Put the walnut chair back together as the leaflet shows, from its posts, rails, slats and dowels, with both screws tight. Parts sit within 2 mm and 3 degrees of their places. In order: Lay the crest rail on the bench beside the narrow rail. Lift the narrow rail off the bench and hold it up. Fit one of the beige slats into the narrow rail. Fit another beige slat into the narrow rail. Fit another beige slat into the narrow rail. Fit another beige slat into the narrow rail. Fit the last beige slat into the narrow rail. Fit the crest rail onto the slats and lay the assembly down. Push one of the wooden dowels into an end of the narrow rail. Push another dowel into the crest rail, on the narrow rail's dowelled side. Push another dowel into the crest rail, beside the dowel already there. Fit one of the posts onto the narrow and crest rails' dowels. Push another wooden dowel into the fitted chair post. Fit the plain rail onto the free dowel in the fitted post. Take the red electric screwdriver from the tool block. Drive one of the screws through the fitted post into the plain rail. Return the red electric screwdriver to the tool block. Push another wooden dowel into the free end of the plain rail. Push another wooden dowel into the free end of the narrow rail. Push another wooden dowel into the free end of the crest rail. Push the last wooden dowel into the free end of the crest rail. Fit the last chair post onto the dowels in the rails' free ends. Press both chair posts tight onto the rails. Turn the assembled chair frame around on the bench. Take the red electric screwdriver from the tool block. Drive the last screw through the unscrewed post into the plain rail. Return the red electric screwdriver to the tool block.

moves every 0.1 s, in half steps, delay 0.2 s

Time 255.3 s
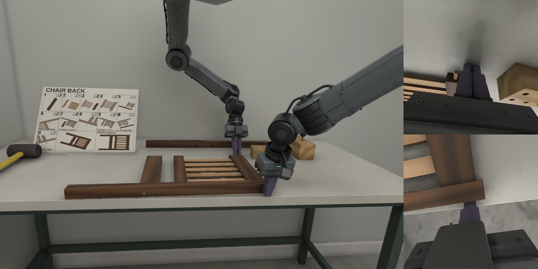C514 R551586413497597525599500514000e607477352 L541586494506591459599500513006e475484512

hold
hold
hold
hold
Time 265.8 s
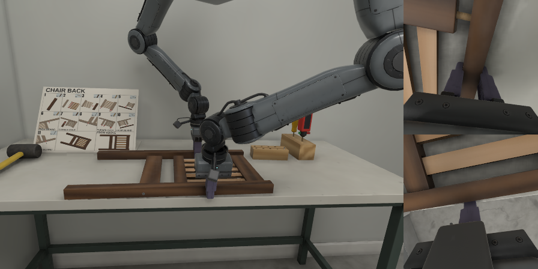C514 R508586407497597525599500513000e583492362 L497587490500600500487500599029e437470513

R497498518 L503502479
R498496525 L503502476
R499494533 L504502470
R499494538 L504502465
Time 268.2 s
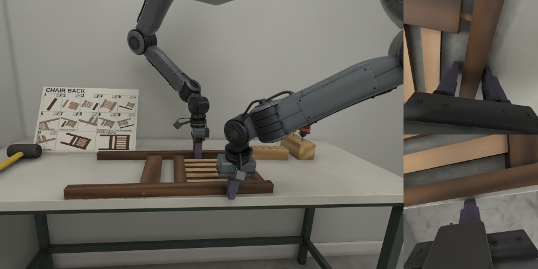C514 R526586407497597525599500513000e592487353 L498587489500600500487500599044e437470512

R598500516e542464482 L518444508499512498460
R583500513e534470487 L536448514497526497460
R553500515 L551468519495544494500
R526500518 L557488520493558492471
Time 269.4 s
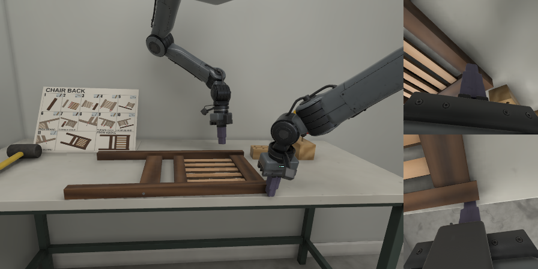C514 R553586413497597525599500513000e605477348 L526574498507598483577505564000e454470523

L555516521493560492500
L554532520493552492500
L536548511496532495500
L517556501
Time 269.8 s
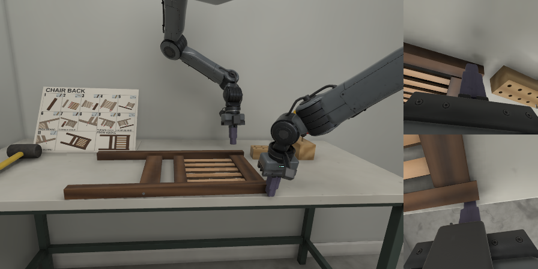C514 R554586413497597525599500513000e605477348 L538576503504597475598501522000e468473526

L505542490
R498500501 L504518483
R501500510 L503504479
R499498517 L502498475
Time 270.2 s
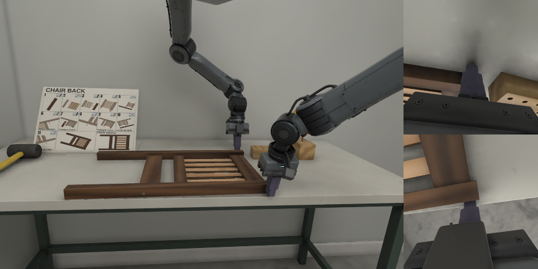C514 R553586412497597525599500513000e605477348 L542586502503596474599500512000e478477522

R497496527 L503496466
R496494535 L505498456
R497492545 L507498447
R496490551 L507498441
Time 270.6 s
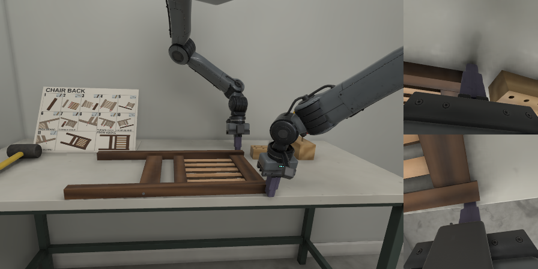C514 R553586412497597522599500513000e605477349 L542585501503597477599500514000e478477522

R496488556 L506500439
R494486561 L506500434
R493484577 L509498418
R490482593 L509496403
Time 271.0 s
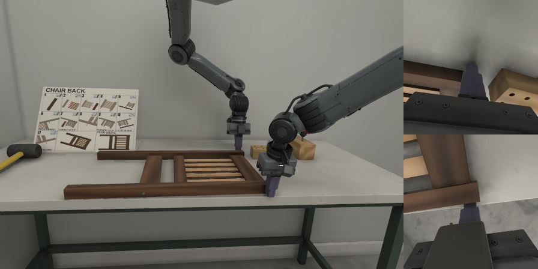C514 R553587412498598519599499514000e604478350 L543585500503598481599500514000e477478521

R500500500500500500510 L498500501500500500500
R500500506501500502505 L500502506
hold
R498500504506500500500
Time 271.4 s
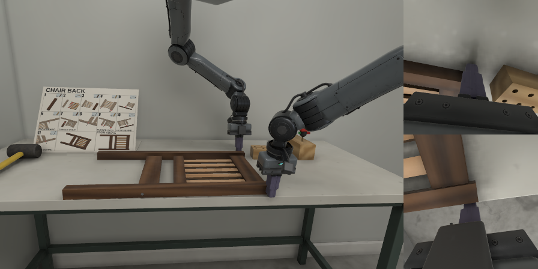C514 R553586411498599514599500514000e604479350 L543585500502599485599500514000e477478521

R500500500
hold
R498498494508502501500 L493502504492502499500
R491496487518504503500 L484506509483504496500
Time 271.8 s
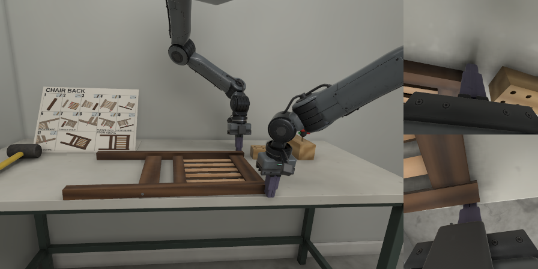C514 R553587412498599516599500514000e604479350 L543585499502598483599500515000e478478521

R460498481517502504500 L454506508485502497500
R422500483e475520505 L418504497
R393500486503500500500e460534521 L394502491
R390500486e451540526 L390500489
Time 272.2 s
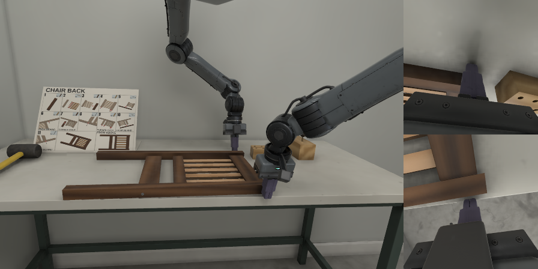C514 R548586409497597526599500513000e604478346 L537586500504596474599500513000e474477522

R395500485e447540527 L393500486
R396500486e441540530 L393500486
R392500485e435538532 L390500489
R392500485e426534527 L393500489
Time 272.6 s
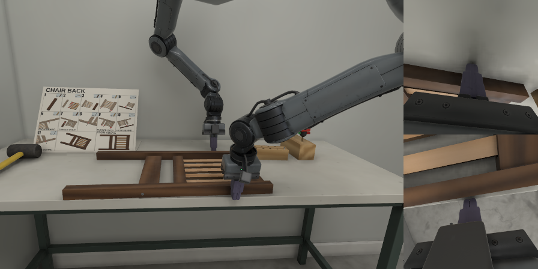C514 R524586406497596526599500513000e594486352 L512586498503596474599500513000e456470524

R395500488e415532512 L395500488
R395500485e404528498 L393500486
R393500483e401524501 L390500486
R393498486e397516499 L392500488
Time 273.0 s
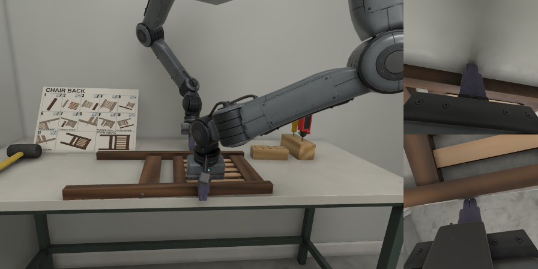C514 R500586403497596526599500513000e577494357 L489586495503596474599500513000e442461525

R396500489e393508495 L394500491
R395500485e387500491 L392500488
R400500485 L399502487
R409498489e402488497 L410502488
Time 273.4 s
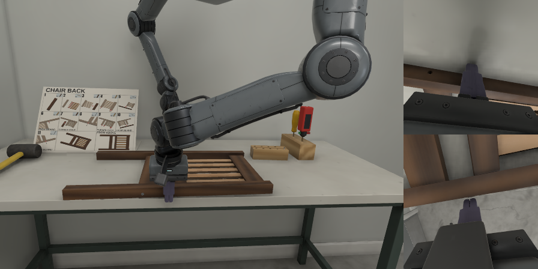C514 R477586400497596526599500513000e554497356 L465586493503596473599500513000e434451526

R436500497e425488496 L437500488
R464500507 L464498483
R487500516 L493498480
R496498520 L503498479
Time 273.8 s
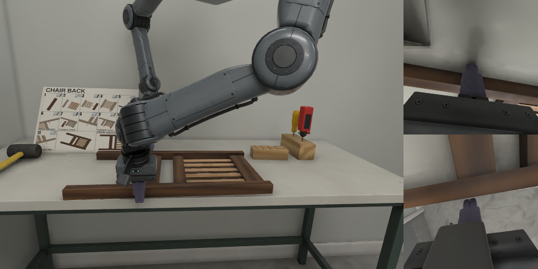C514 R459586399497596526599500513000e534495355 L447586489503596473599500513000e429447525

R497494524 L502498469
R496492532 L505498459
R495494541 L506496452
R494494548 L506496445
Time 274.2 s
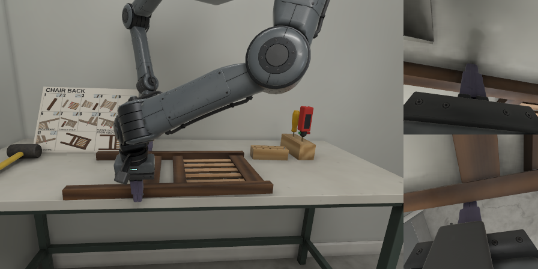C514 R458586400498597524599499514000e531495357 L447586488503597477599500513000e428446524

R493492553 L503496442
R494490555 L503496436
R492488567 L506494424
R489486583 L508494408
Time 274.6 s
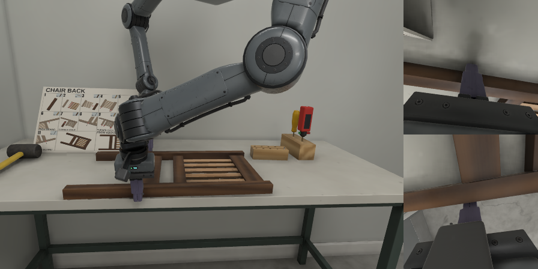C514 R458586400498598521599499514000e530495357 L448585487503598480599500513000e428446524

R489486589 L509494403
R500500500500500500500 L501500502500500500500
hold
L500504500
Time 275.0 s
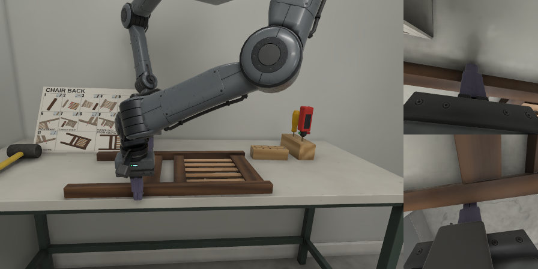C514 R458586401499599517599498515000e529495358 L448585487502599485599500514000e427446523

hold
hold
R509498492511502504500 L504504507486502499500
R525498489518504506500 L514508517477502498500
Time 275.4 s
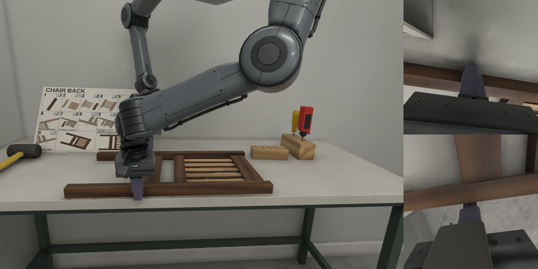C514 R458586401499598518599498515000e529495358 L448585487502599484599500513000e427446523

R560502496514502504500e568512481 L554506520485500497500
R589502508e589512484 L588500517
R608502515e597508480 L607500517
R610500514e595500476 L609500517
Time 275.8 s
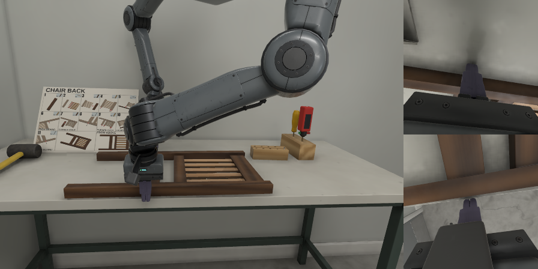C514 R467586400496596527599500513000e537496355 L455586490504596474599500513000e430448525

R607500514e591494474 L605500515498500501500
R607500514e586488474 L607500517
R608500515e582482472 L607500517
R607500514e576478472 L607500517
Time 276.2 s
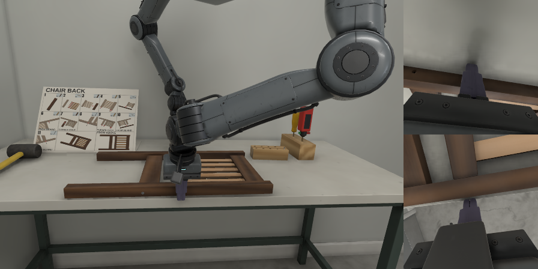C514 R491586403496596527599500513000e558496349 L479586494503596473599500513000e436454526

R605502515e570474471 L605500515
R605502515e565472471 L607500517
R607500514e559470470 L608500515
R607500514e556468473 L607500517
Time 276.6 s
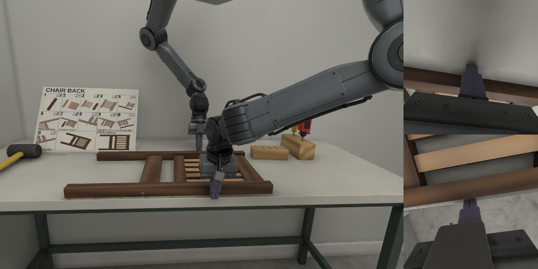C514 R514586407496596527599500513000e575492343 L502586497503596473599500513000e446464525

R607500514e551468477 L607500517
R605500515e547470481 L607500517
R598500513e541472486 L597500514
R584500512e533476493 L583500511
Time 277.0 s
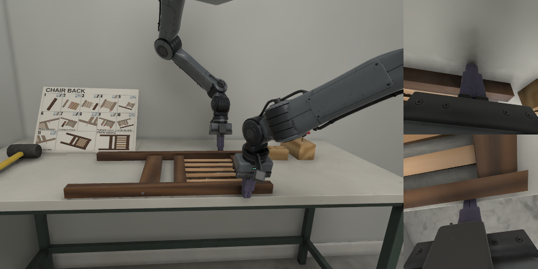C514 R538586410497596527599500513000e588485337 L526586501503596473599500513000e462473524

R553500515e520488501 L555500500
R524500519e508500509 L528500489
R503500519e502504511 L508500482
R498498523 L505498478
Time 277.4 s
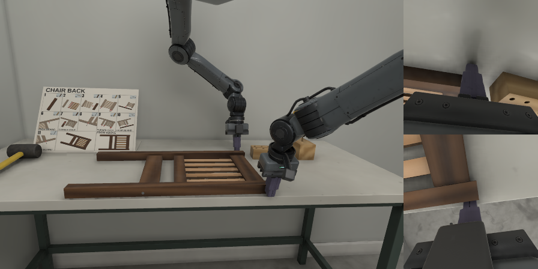C514 R554586412496596527599500513000e595480336 L542586502503596473599500513000e477477522

R498496528 L504496470
R496494538 L503496458
R494492545 L505498451
R493488551510502502500 L507498444
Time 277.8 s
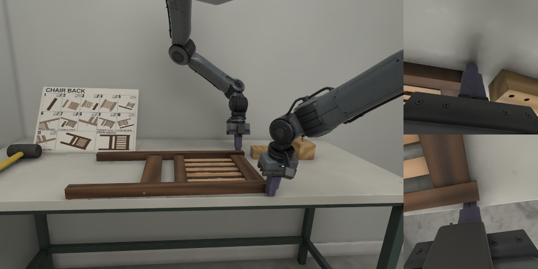C514 R554586413497597524599500514000e595481337 L543585501503597476599500514000e478478521

R494486555 L507500441
R492486562 L508498435
R490484580 L511496417
R488480597 L512494400
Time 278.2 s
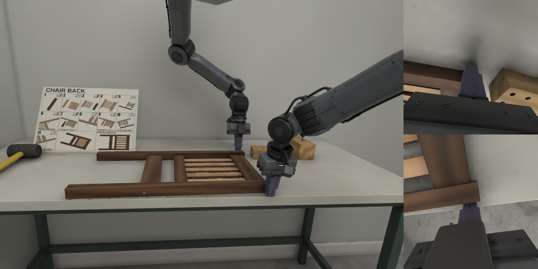C514 R554587413498598520599500514000e594482339 L543585500502598480599501515000e477478521

R500500500500500500500 L498500501500500500500
R500500500
L501502502
hold
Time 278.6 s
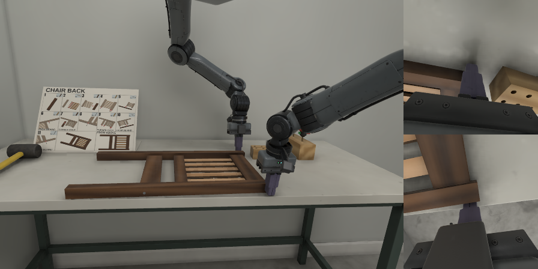C514 R554586412499599515599499514000e593483339 L542585501502599485599501515000e477478521

hold
R501496492510502502500 L499502508490502498500
R501484486518502503500 L499496514483504496500
R502456487514502501500e524470466 L499464511486504496500
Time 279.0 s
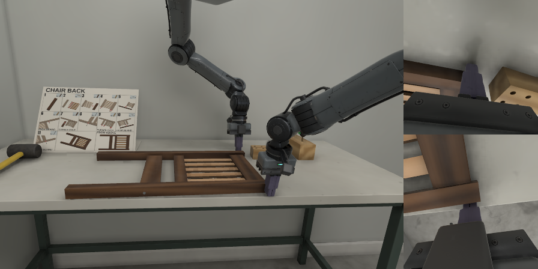C514 R553586414498598519599499514000e593483339 L543585500502598481599501515000e477478521

R502430496 L498434504
R501434502501500502500 L500434503
R500452500 L499454498
R500476500 L499476498
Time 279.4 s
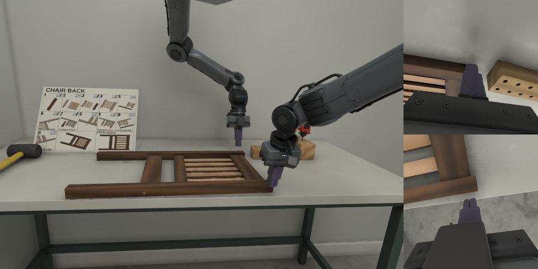C514 R554575412497596527599500513000e597477332 L543575502504596474599499513000e475475524

L498492501
R498500501
hold
hold
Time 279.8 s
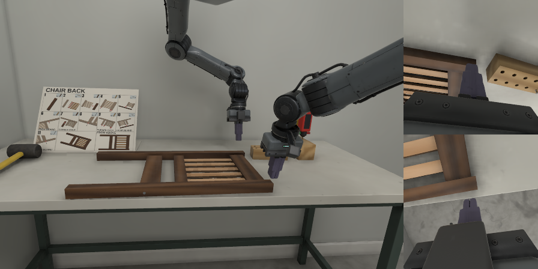C514 R554571412497596527599500513000e599475330 L542571502504596474599500513000e473473526

hold
hold
L503500500
hold
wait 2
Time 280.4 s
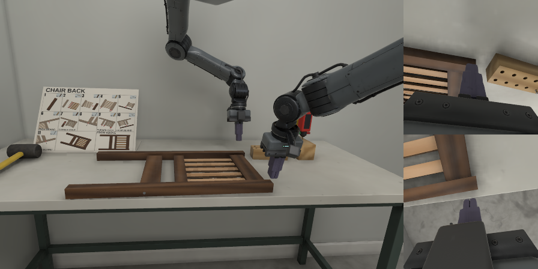C514 R554571412497596527599500513000e599475330 L543571502504596473599500513000e473473526

B500500501
B497499508
B492498520
B486497535
B481496548
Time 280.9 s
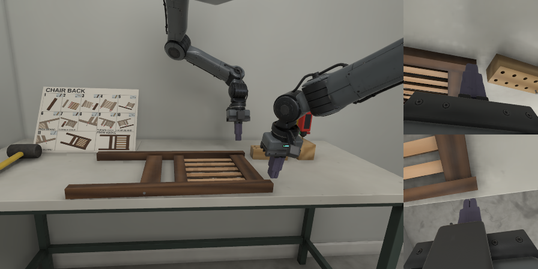C514 R553571412496596527599500515000e599475331 L541571502504596474599500514000e472473526

B477494559
B474493566
B473493571
B473493572
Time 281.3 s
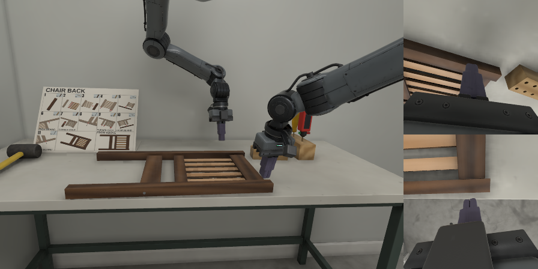C514 R547571412492596526595500530000e604475338 L520571499508596475596500530000e452473514

L500500500 B473493570
B475493565
B478494557
B482496546
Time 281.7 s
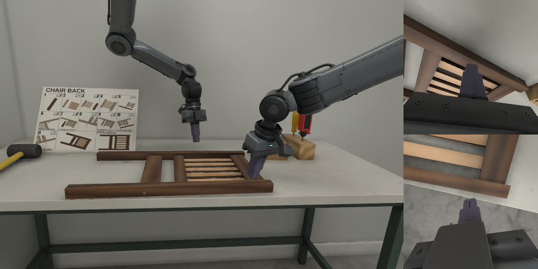C514 R538571410487596523587500550000e610475350 L493571489513596477587500550000e423473489

B487497533
B493499519
hold
hold
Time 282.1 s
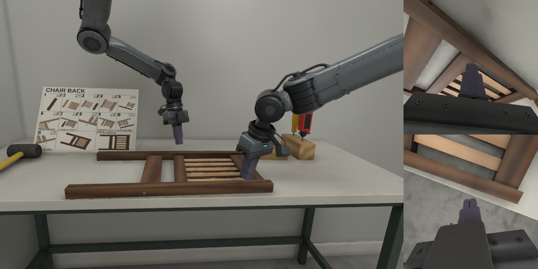C514 R533571408484596521580500560000e612475359 L479571481516596479580500560000e407473469

hold
hold
hold
hold
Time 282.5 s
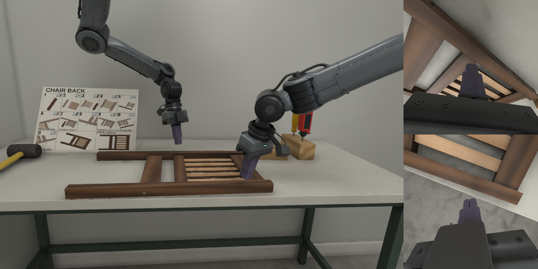C514 R533571408484596521580500561000e612475360 L479571481516596479580500560000e406473468

R503488482 L505490488502512499534
R504478462 L510480475504526499500
R506484452 L514484467506544498500
R505494456 L514494467507558496500
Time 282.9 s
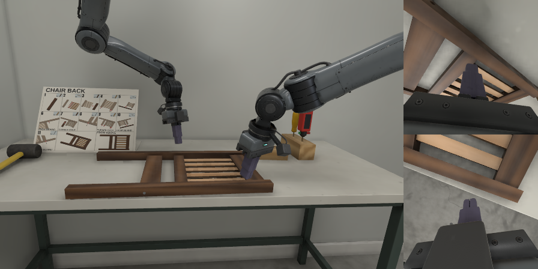C514 R533569406484596521580500561000e613474359 L479569479516596479583499555000e406473468

R502500475 L511500470510562497500
R501500492 L511500470510564497500
L511500470509564498500
R500500500 L512500471509564498500
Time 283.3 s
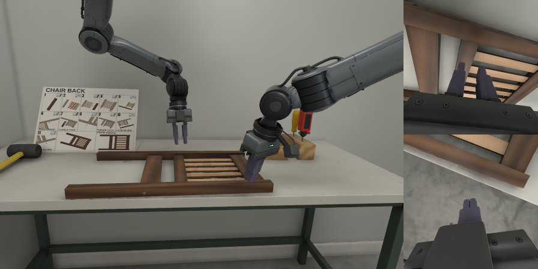C514 R534568398484596521580500561000e615471355 L482568472509598480599494515031e408472470

L512500468509564495500
L511500470509562495500
L512500471509562498500
L515502471509564498500
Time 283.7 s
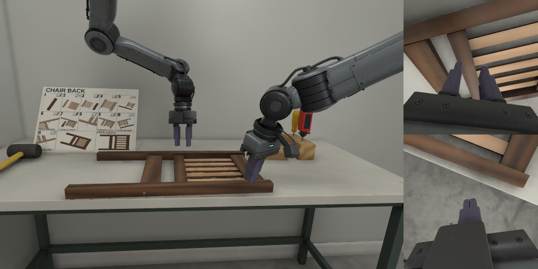C514 R534568398484596521580500561000e615471354 L484568465503599484594492466034e413473472

L515500471510564497500
L512500471509564495500
L512500471509564495500
L515500471510562497500
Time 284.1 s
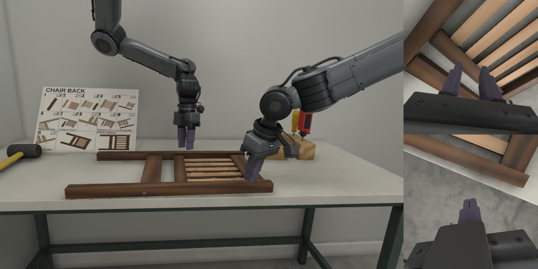C514 R534568398484596521580500561000e615471354 L487568459499600491566494425034e418474473

L515506469509562498500
L515514469507558496500
L512528477506536498500
L507536484503514500500
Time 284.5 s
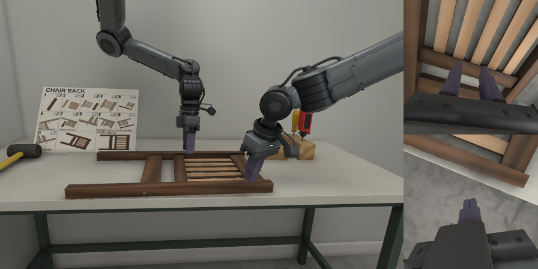C514 R534568398484596521580500561000e615471354 L490569452499600498524498403034e422474474

L503524492500504500500
hold
hold
hold
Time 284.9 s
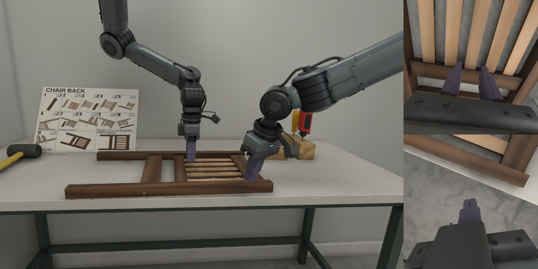C514 R534568398484596521580500561000e615471354 L492575449500600500512500401034e425476473

L502518499
L502538499
L502544496
L502542499
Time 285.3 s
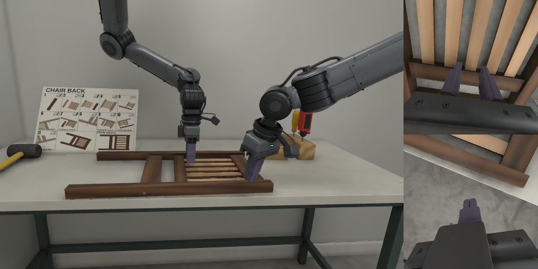C514 R534568398484596521580500561000e615471354 L492577449500600500512500401034e425477473

L502536499
L499526498
L499514498
hold
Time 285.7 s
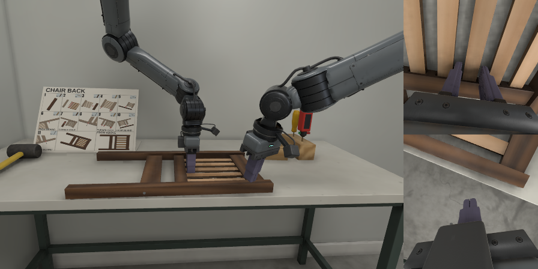C514 R534568398484596521580500561000e615471354 L492586449500600500512500401034e428479471

hold
L500498500500500500466
L500500500
hold
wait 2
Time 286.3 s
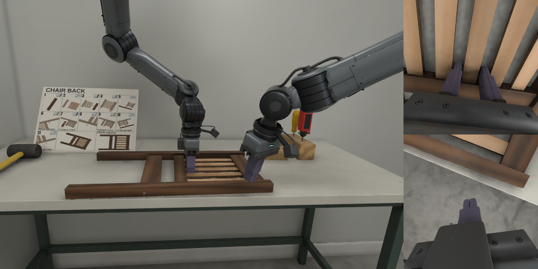C514 R534568398484596521580500561000e615471354 L492587449500600500513500401034e428479471

hold
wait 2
L500494500
L500488500
L501478502
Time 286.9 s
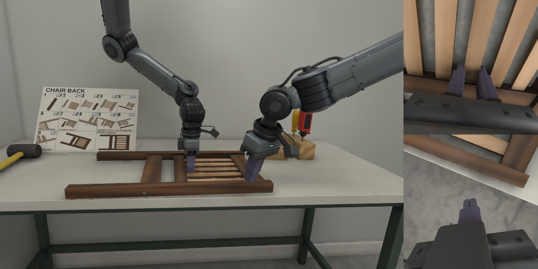C514 R534568398484596521580500561000e615471354 L492587449500600500513500401025e428479471

L502468499500498500500
L502470490500494500500
L500472476500488500500
L500480466500476500500
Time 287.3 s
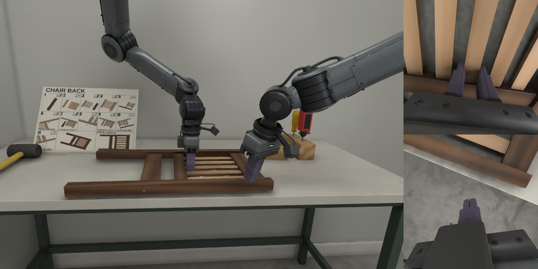C514 R534568398484596521580500561000e615471354 L492584448500600500513500401025e427479471

L500488463500466500500
L496494461500454500500
L492492460498446501500
L489492462498444501500
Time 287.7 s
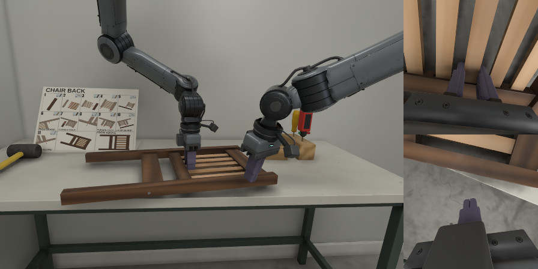C514 R534568398484596521580500561000e615471354 L492582442500600500530500405025e425481468

L487492469500442500500
L483494477500442500500e466512458
L482492479498442501500e466510458
L479492481498444501500e467506462
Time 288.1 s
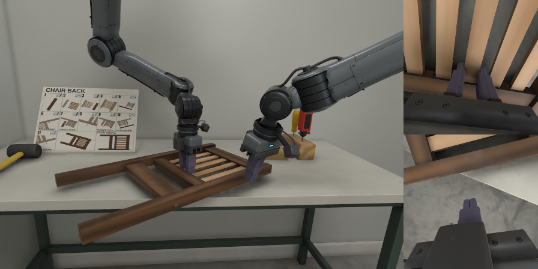C514 R534568398484596521580500561000e615471354 L490581434500600500568500427025e419484460

L479492484500444500500e466502463
L477494488500442500500e464500465
L475494490500442500500e466498466
L475492492500444500500e466496466
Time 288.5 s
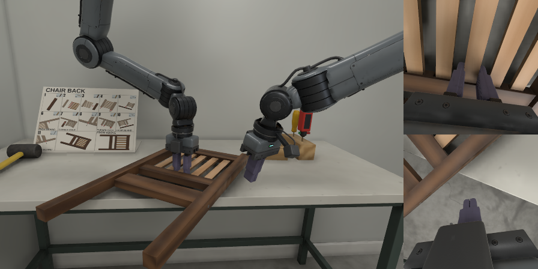C514 R534568398484596521580500561000e615471354 L485581430500600500593500463025e411486451

L474492494500444500500
L473492497500442500500
L474492501497442500500
L475492505500444500500
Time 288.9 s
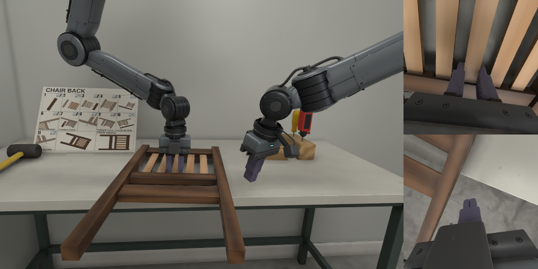C514 R534568398484596521580500561000e615471354 L480582428500600500600500508025e404485445

L474494507500444500500
L474492509500444500500
L476492512499442498500
L477492517500444500500
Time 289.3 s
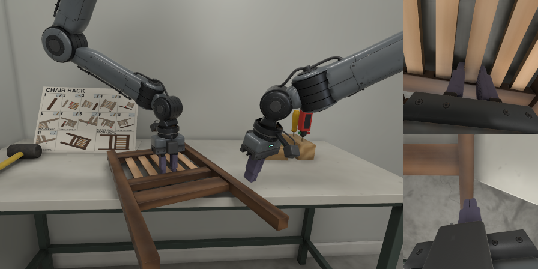C514 R534568398484596521580500561000e615471354 L474582429500600501586500550025e397483438

L477492520500444500500
L478492524499442498500
L481492530499442498500
L480492535500444500500
